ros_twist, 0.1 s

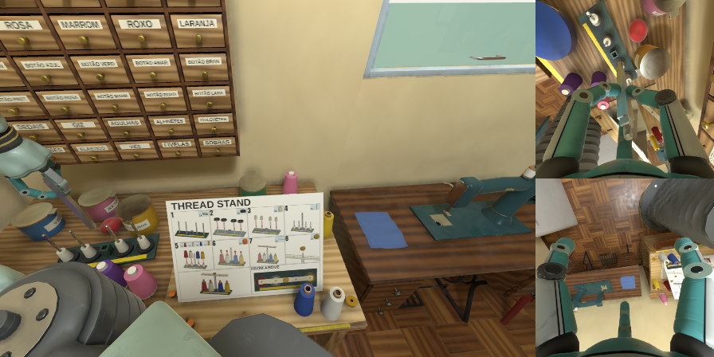R 335 -336 1405, 0 0 -100, 0 100 0, 142, tips 0 -82 147, 71 41 147, -71 41 147. L 132 728 1144, 13 5 -99, 65 75 12, 9, tips 0 10 145, 12 -8 145, -11 -6 146. Base. Camera 92 50 1536, 63 43 -65, 57 -82 0

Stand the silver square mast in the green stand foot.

right_twist: {linear: {x: 0.000, y: 0.000, z: 0.000}, angular: {x: 0.00, y: 0.00, z: 0.00}}
right_gripper: {position: 0.142}
right_thumb: {thumb_x: 0.000, thumb_y: 0.000, thumb_z: 0.000}
right_index: {index_x: 0.000, index_y: 0.000, index_z: 0.000}
right_middle: {middle_x: 0.000, middle_y: 0.000, middle_z: 0.000}
left_twist: {linear: {x: 0.007, y: 0.004, z: -0.185}, angular: {x: -0.06, y: 0.01, z: -0.01}}
left_gripper: {position: 0.000}
left_thumb: {thumb_x: 0.000, thumb_y: 0.000, thumb_z: 0.000}
left_index: {index_x: 0.000, index_y: 0.000, index_z: 0.000}
left_middle: {middle_x: 0.000, middle_y: 0.000, middle_z: 0.000}
cmd_vel: {linear: {x: 0.000, y: 0.000}, angular: {z: 0.00}}
